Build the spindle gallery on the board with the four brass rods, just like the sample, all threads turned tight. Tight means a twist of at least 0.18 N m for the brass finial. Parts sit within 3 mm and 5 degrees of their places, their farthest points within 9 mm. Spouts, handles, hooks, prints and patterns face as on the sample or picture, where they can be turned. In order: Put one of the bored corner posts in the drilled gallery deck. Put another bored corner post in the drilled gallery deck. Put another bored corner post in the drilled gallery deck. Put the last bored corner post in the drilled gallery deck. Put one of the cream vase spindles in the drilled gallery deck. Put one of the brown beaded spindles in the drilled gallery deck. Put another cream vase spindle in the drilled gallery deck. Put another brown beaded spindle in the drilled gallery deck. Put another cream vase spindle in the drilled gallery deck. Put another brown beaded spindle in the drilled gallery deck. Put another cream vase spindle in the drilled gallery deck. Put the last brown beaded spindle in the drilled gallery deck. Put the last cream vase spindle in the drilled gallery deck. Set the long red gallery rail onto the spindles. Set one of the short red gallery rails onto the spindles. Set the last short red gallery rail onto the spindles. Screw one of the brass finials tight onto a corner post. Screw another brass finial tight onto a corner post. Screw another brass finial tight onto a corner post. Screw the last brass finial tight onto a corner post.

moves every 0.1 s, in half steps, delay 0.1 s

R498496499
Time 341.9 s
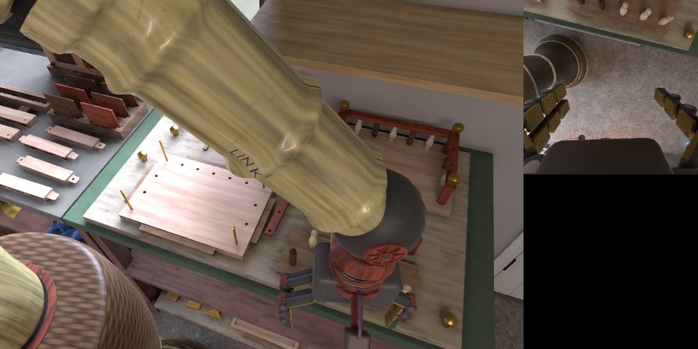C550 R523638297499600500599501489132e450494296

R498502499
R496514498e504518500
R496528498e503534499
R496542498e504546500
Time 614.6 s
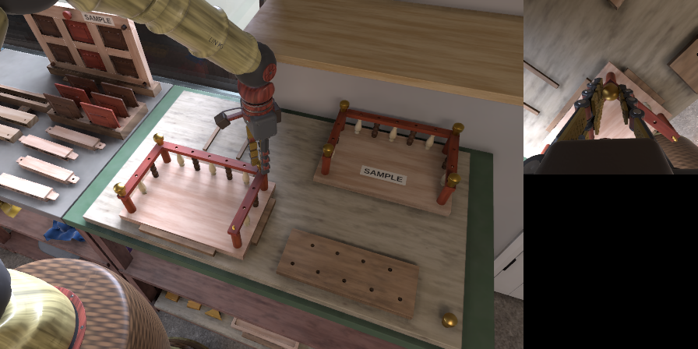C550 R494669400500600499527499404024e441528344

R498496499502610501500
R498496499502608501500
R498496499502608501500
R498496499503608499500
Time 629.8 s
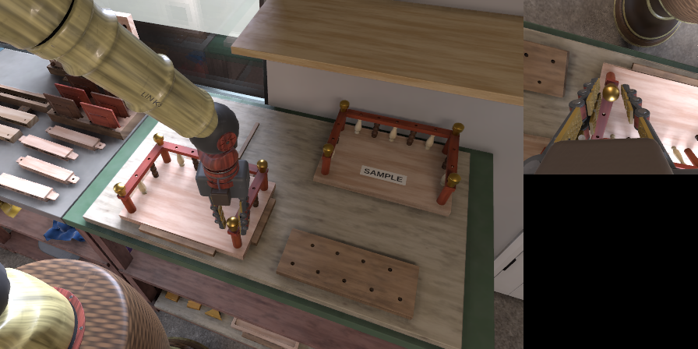C550 R478669358500600500400500498034e428516320

R497496497500388500500
R499498497500388500500
R499498497500388500500
R498496499500388500500
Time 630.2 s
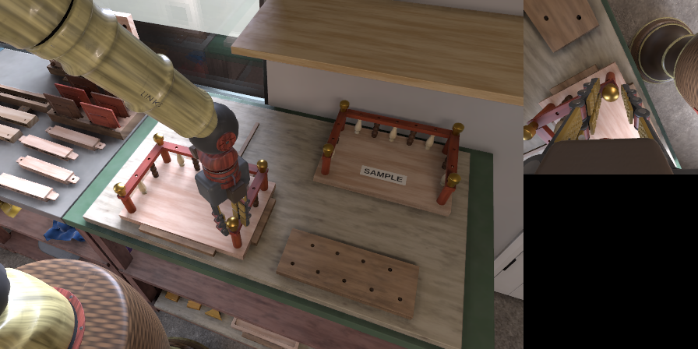C550 R478669358500600500435500424034e428516320

R498496499500390500500
R498496499500390500500
R499498497500388500500
R499498497501388498500
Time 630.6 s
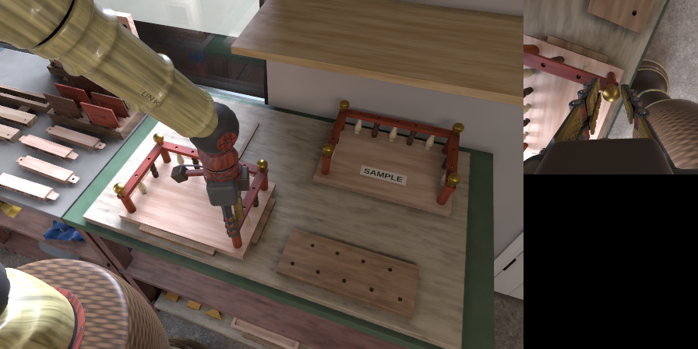C550 R478669358500600500512500401034e428516320

R497496497501388498500
R496496498500388500500
R496496498500388500500
R498498499500388500500
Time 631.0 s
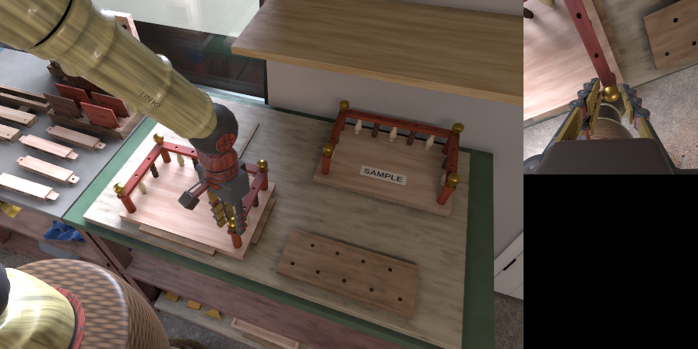C550 R478669358500600500582500442034e428516320

R499498497500388500500
R499498497498388499500
R498496499501388498500
R498496499501390498500
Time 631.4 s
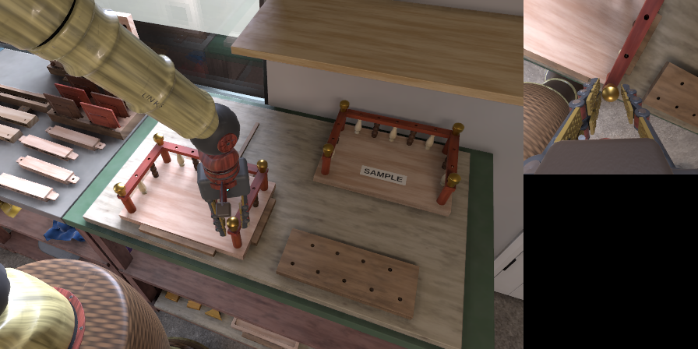C550 R478669358500600500598501522034e428516320

R497496497501390498500
R496496498500388500500
R498498499500388500500
R498498499500388500500
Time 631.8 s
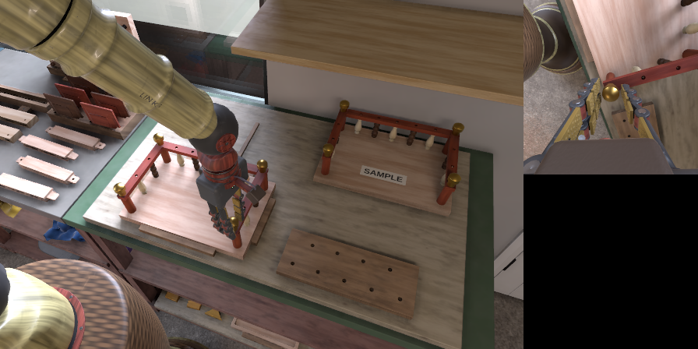C550 R478669358500600500550500587034e428516320

R499496497500388500500
R499496497501396498479
R498496499501432498500
R496496498500472500500
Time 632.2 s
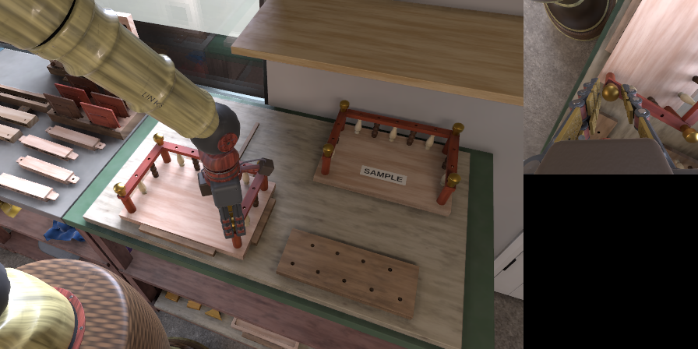C550 R478669358500600500471500596034e428516320

hold
hold
hold
hold
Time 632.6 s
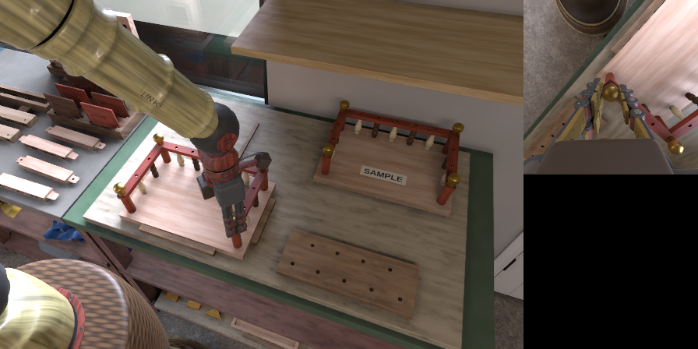C550 R478669358499600500459500591025e428516320

hold
R498498499500546500500
R498498499500594500500
R499498497500612500500
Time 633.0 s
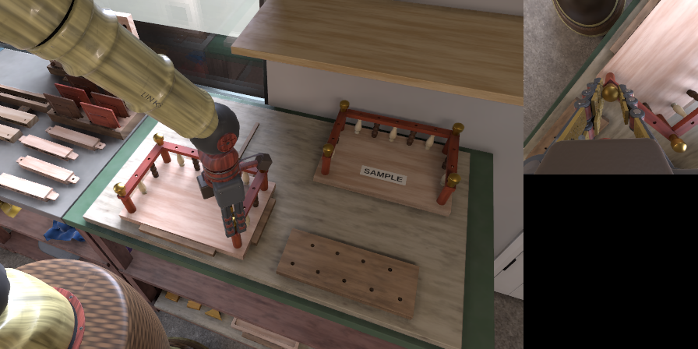C550 R478669358499600500471500596024e428516320

R499498497500612500500
R499498497500612500500
R498498499500612500500
R498498499500612500500
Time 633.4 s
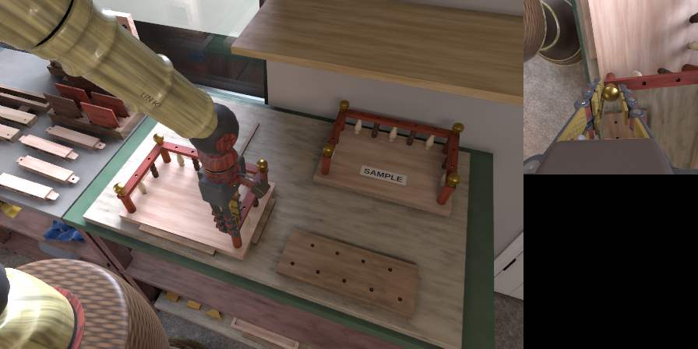C550 R478669358500600500552500585024e428516320

R498498499500612500500
R498498499500612500500
R498498499502612501500
R498496499502612501500
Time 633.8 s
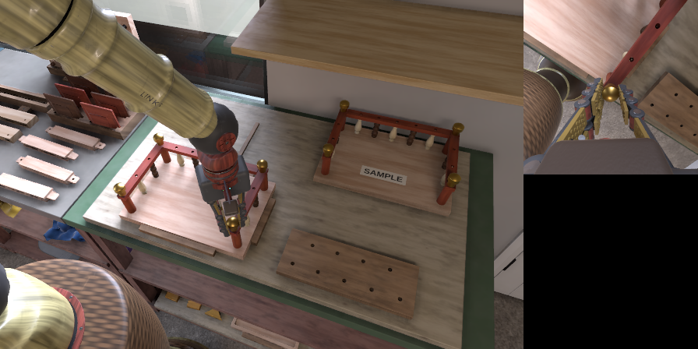C550 R478669358500600500598500519024e428516320

R498496499500612500500
R498496499502612501500
R498496499502612501500
R498496499502612501500
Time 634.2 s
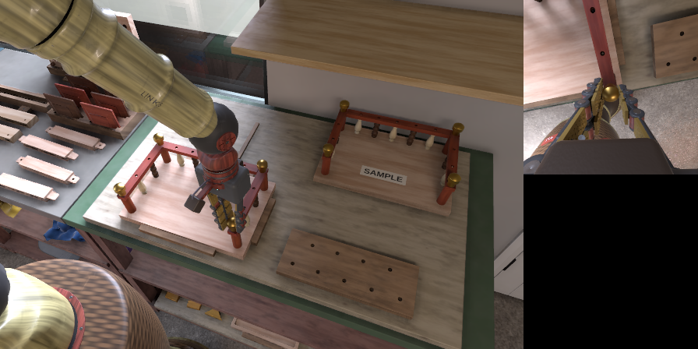C550 R478669358500600500580500440024e428516320

R498496499502612501500
R498496499502614501500
R498496499502614501500
R498496499502612501500
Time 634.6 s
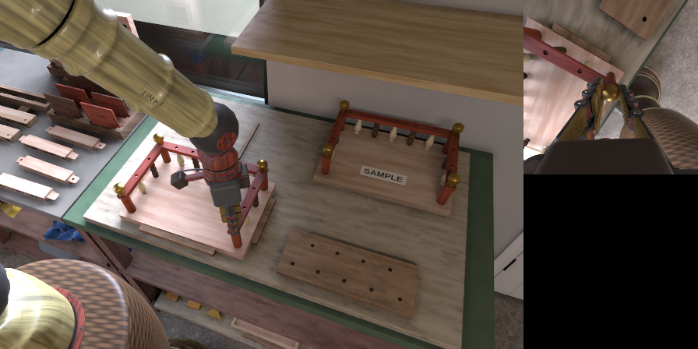C550 R478669358500600499509499400024e428516320

R498496499503612499500
R498496499503612499500
R498496499503612499500
R498496499501612498500
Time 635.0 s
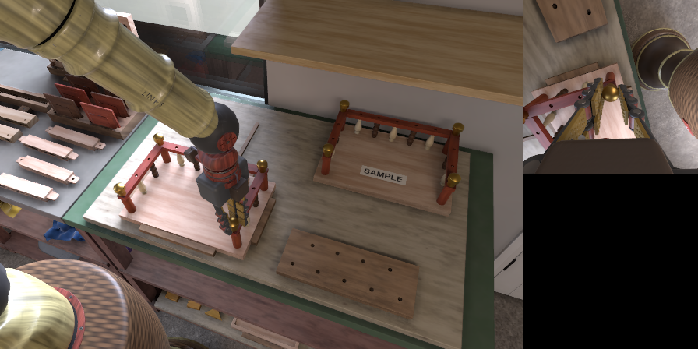C550 R478669358500600499432499427024e428516320

R498496499501612498500
R498496499503612499500
R498496499501612498511
R498496499501612498500
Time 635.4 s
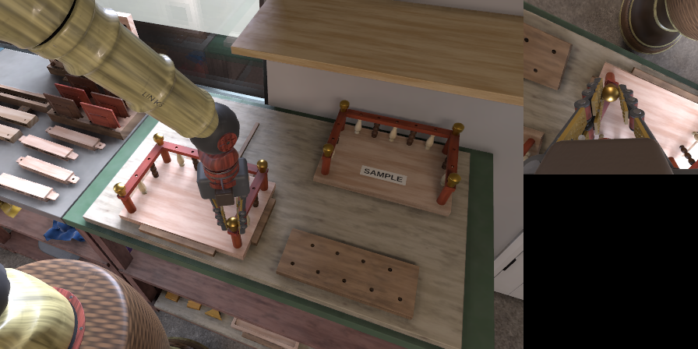C550 R478669358499600500400499502024e428516320

R498496499501604498500
R498496499501566498500
R498496499501524498500
hold
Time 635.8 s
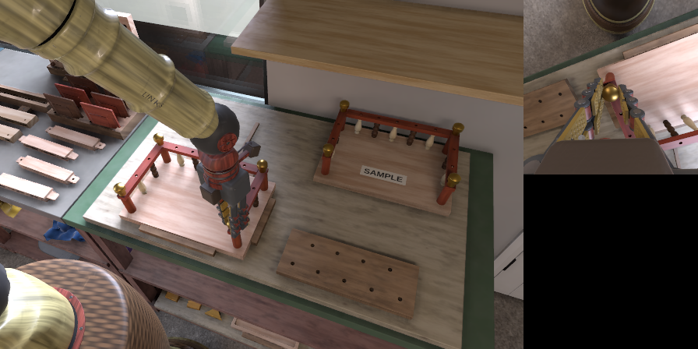C550 R478669358499600500424500565026e428516320

R497498497500500500500
hold
hold
hold
